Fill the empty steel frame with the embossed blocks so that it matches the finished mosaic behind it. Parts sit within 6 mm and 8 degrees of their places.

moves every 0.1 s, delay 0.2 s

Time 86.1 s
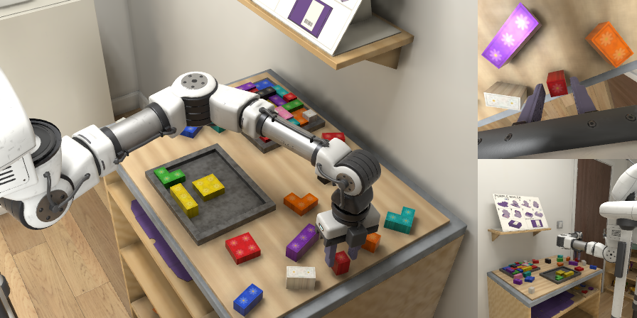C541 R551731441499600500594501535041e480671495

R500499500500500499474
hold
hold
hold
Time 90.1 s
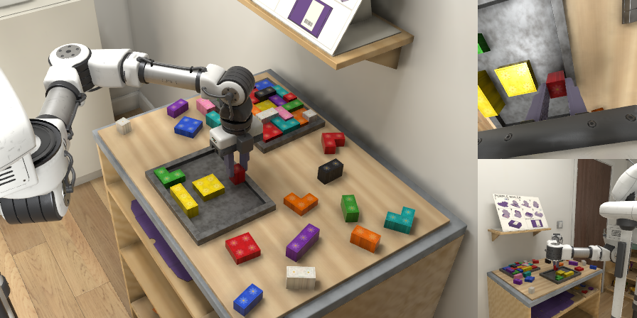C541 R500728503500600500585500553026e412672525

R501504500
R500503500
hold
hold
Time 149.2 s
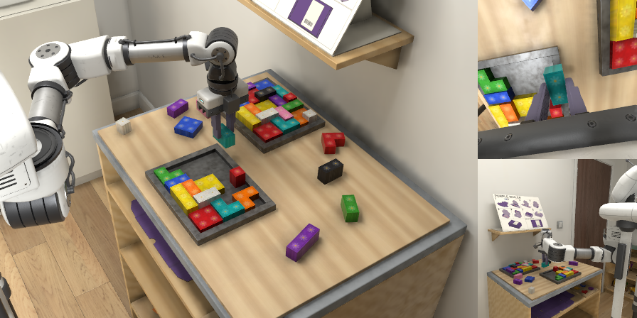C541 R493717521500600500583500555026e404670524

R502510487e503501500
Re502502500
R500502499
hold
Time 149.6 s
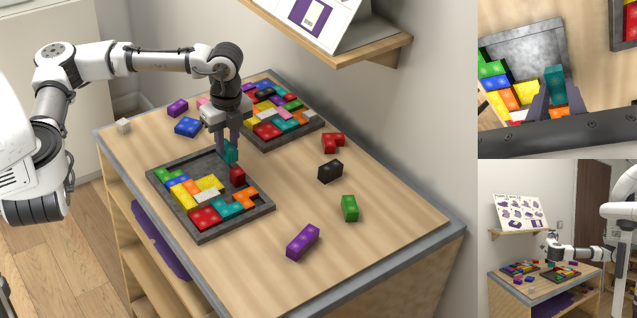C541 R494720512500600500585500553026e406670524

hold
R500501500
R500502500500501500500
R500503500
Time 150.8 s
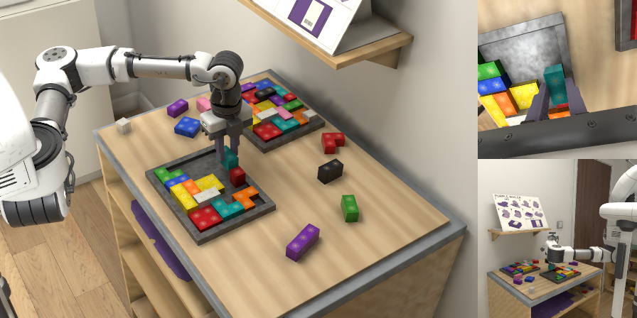C541 R494724512500600500585500553026e405673524

R499505499
R499506499
R500506500
R500505500
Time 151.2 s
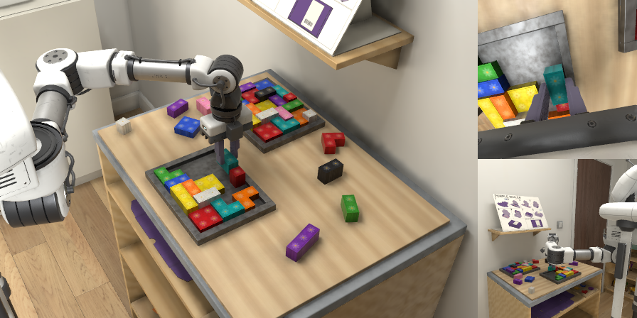C541 R494727512500600500585500552026e405674524

R500505500
R501505500
R501505501
R501505500
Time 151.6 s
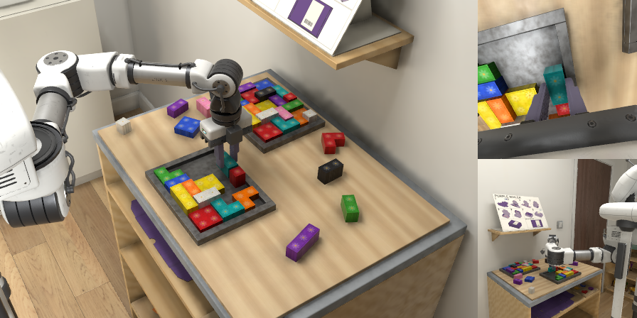C541 R494729512500600500585500552026e405676525

R501505500
R500504500
R500502500
hold
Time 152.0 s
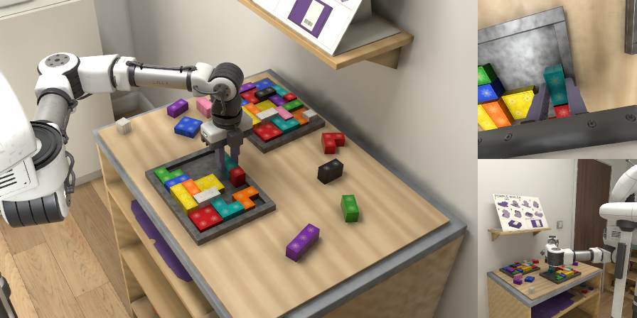C541 R495731512500600500585500552026e405677525

hold
R500501500499500501510
R500501500499500501508
R500501500500500500500
hold
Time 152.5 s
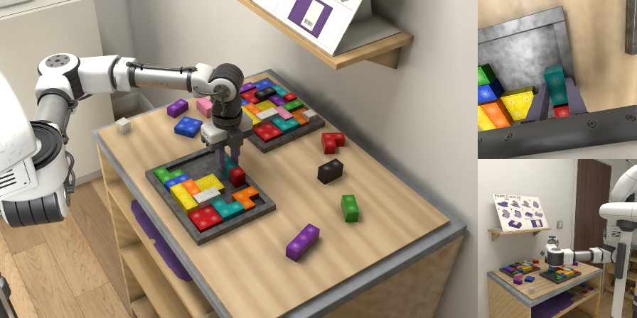C541 R495731512499600499585501552026e406677525

hold
hold
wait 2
R500492500
R499484502e499488500
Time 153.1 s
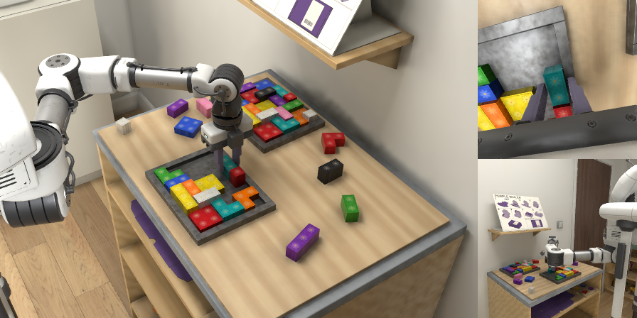C541 R495731512500600500585500552034e406677525

R494478511500498500500
R487478523500496500535
R480485535500495500500
R476492544500494500500e477496495
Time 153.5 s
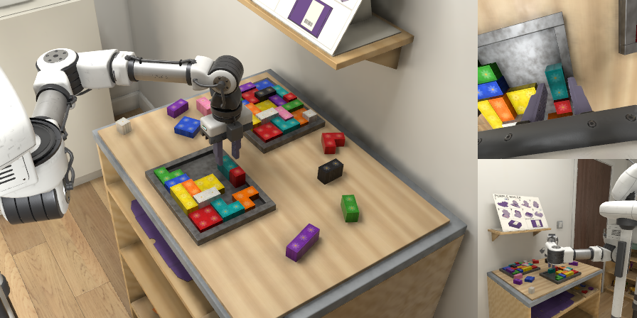C541 R493725515500600500584500554034e403673524

R474498547500493500500e476498495
R474500547500493500500e479500495
R474500547501494500500e483500496
R474502547501493501500e488500497
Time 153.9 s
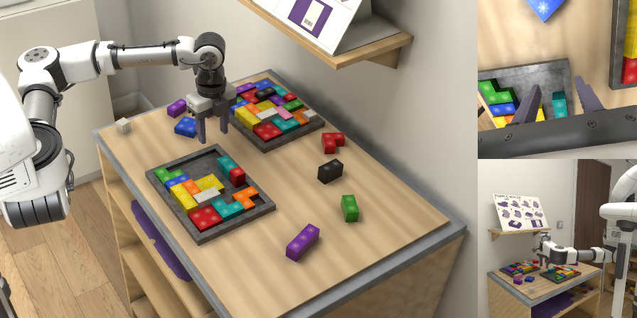C541 R483721533500600499579501562067e393672522

R474501548500493500500e489499497
R474502547500493500500
R474502546501493500500
R475503544501494500500
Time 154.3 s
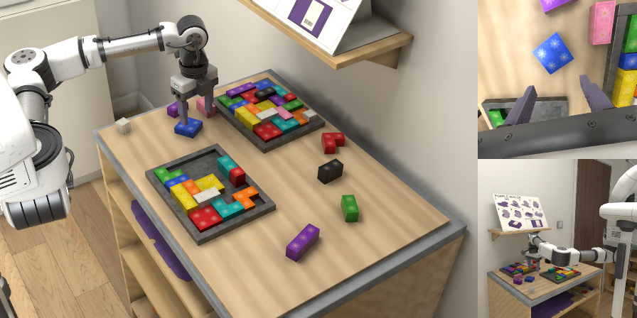C541 R472722554500600499572501569069e388672521

R479505538501495500500e500500500
R483509531501496500500
R489511520501497500500
R494511511500498501500
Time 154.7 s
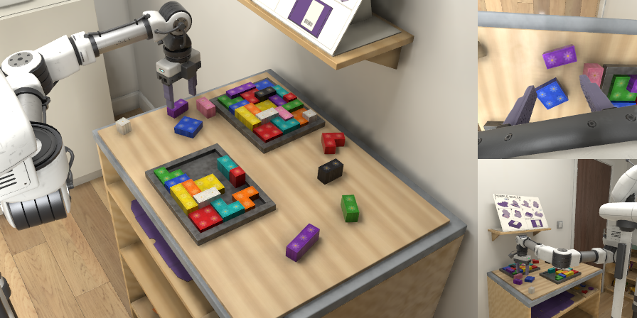C541 R463724571500600500566500575069e388673521

R498507505
hold
hold
hold
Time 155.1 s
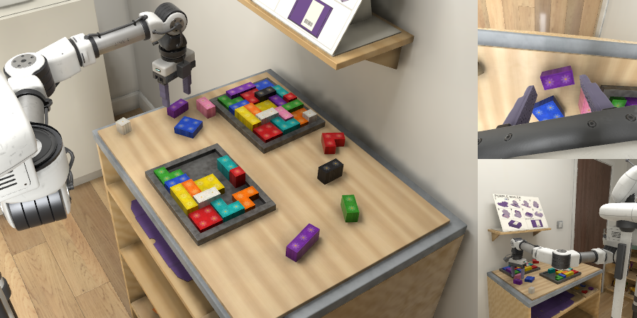C541 R460728576499600499564501577069e389675522

R500505500
R500511500
R500514500500500499500
R500512500
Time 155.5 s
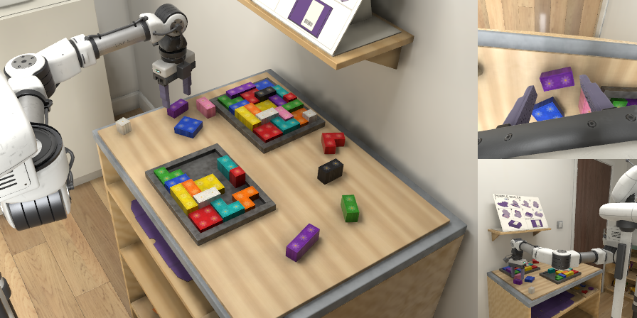C541 R460730576499600500564501576069e389676522

R500510499
R500507499
R500504500
hold
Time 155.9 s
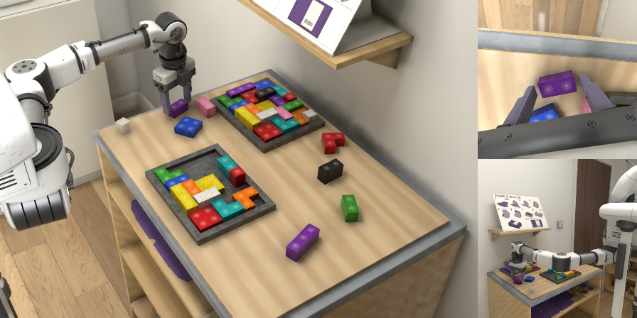C541 R460734575500600500564500576069e388679521

hold
R500500500500500500474
hold
hold
hold
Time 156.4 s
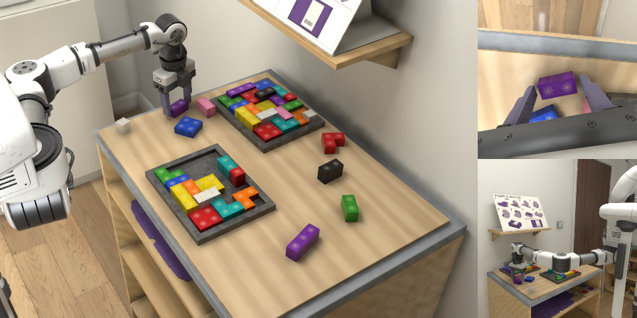C541 R460734575500600500564500576068e388679521

hold
hold
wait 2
R501491498500499500500
R502482495500497500500
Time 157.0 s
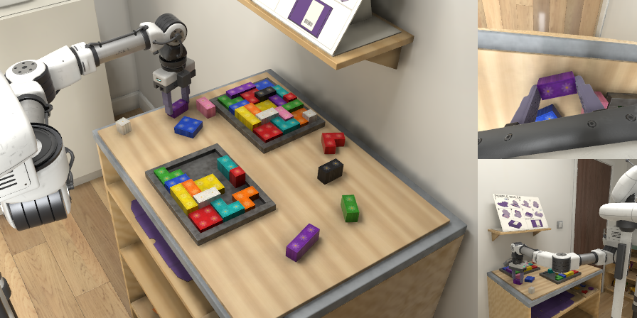C541 R460734575500600500564500576054e388679521

R505473488500494500500e498483499
R509470480500491500500
R514477471500486500500
R516487464499482500500
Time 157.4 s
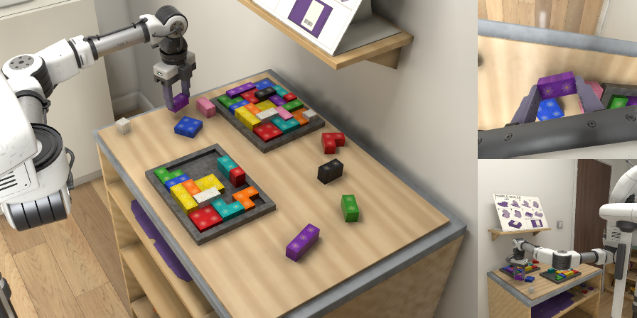C541 R462724571500600500558500582054e387673521

R517494461499481500500e497495499
R518496460500481500500e500494500
R518496460500480500500e503496501
R518497460499480500500e504498501
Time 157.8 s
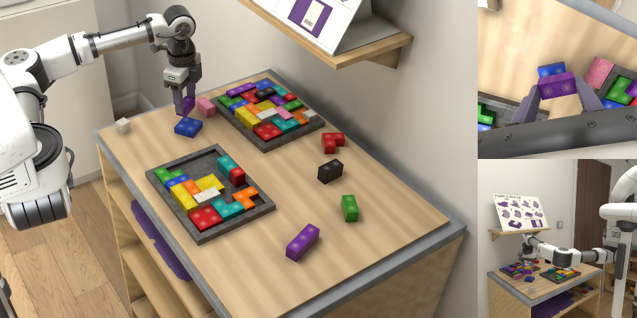C541 R469720555500600501534500594054e386671521

R518496461499480500500e507497502
R518496461499480500500e508495502
R518496460500480500500e509493502
R518497460500481500500e513495503
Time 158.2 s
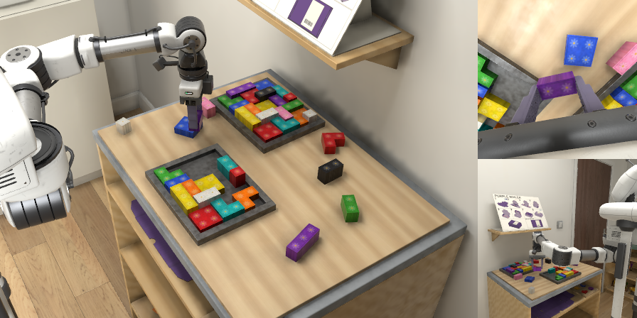C541 R477719538500600500505500600054e389669521

R518496461500481500500e514494503
R518496461499480500500e516492503
R518497461499480500500
R518497461500481500500
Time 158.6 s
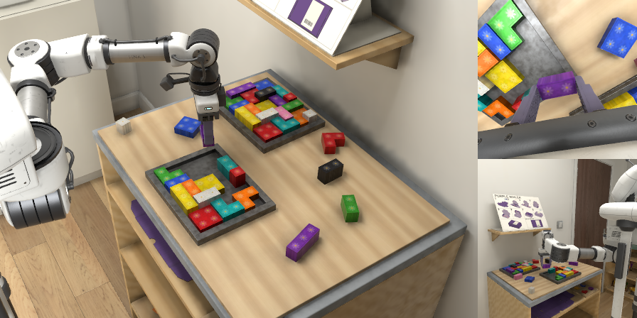C541 R484717521499600501477499597054e395666522

R516503464500482500500
R514509468500484499500
R510513478499489499500e511502502
R506513488499494500500
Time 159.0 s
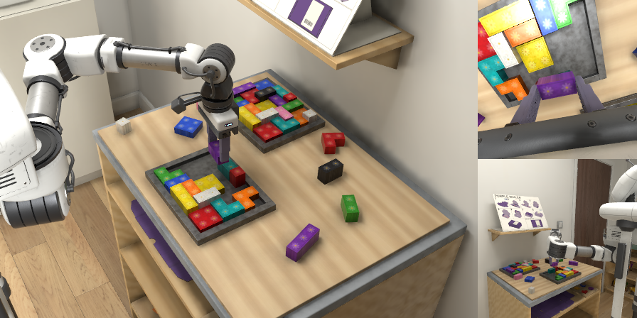C541 R491718505499600501452499588054e403665524

R502508495
R501503499500499500500
hold
hold
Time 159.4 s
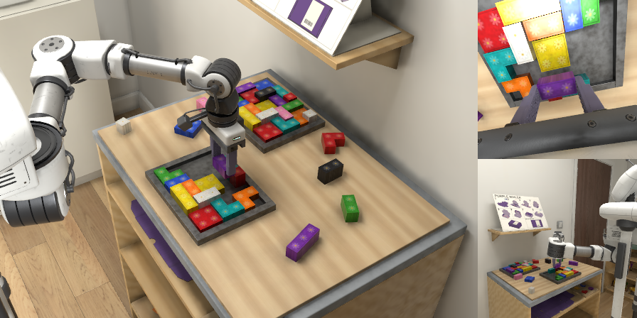C541 R493722502500600500447499585054e405666524

R499500500
R499501500
R499503499
R500504499
R500505500
R500506500
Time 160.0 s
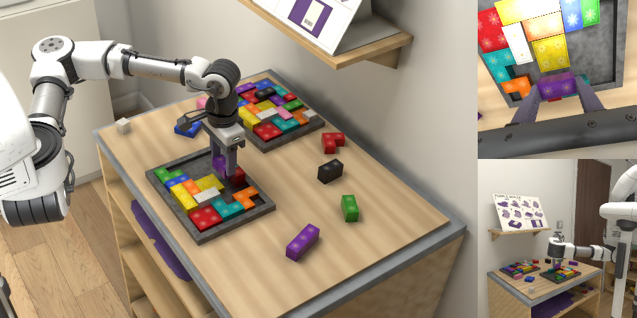C541 R492723502500600500447499585054e405666524

R500506500
R501506500
R501505500
R501505501
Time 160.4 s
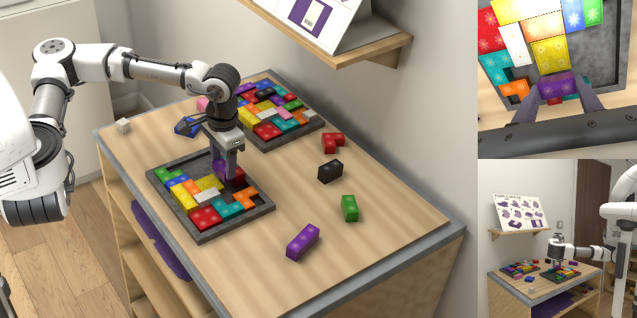C541 R492725502499600500447499585054e405668524

R501506501
R500506500
R500506500
R500505500
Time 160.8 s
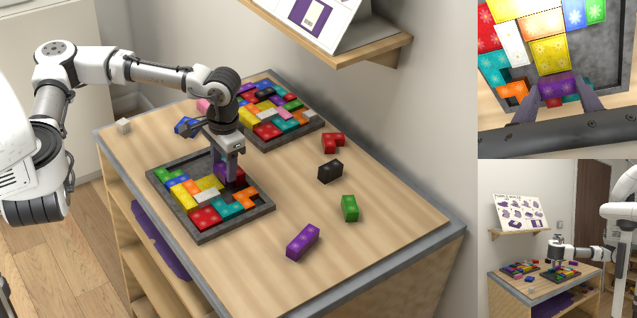C541 R493728502500600500447500585054e405669524

R500505500
R500506500
R499506500
R499506500
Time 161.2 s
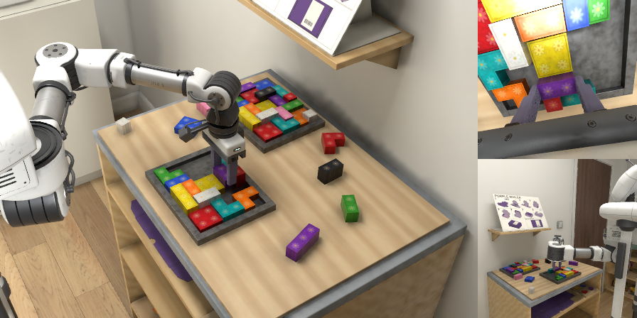C541 R493730502500600500447499585054e405671524

R500506500
R500505500e499499500
hold
R500501500
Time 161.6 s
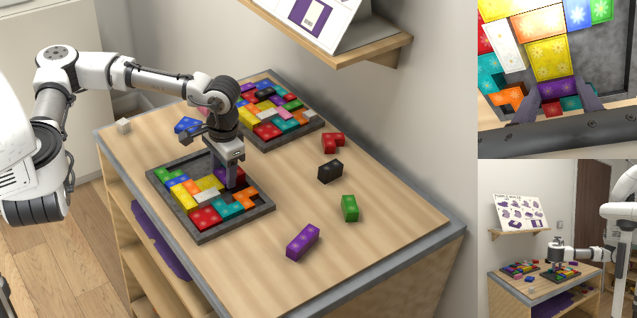C541 R493733502500600500447499585054e405671524

hold
hold
R500501500500500500510
R500501500500500500508
hold
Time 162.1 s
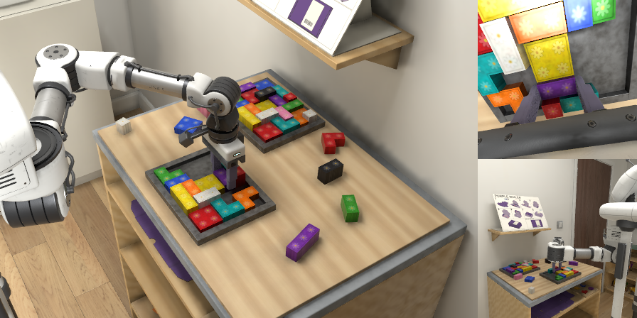C541 R492733502500600501447499585054e405671524

hold
hold
hold
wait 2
R500492500
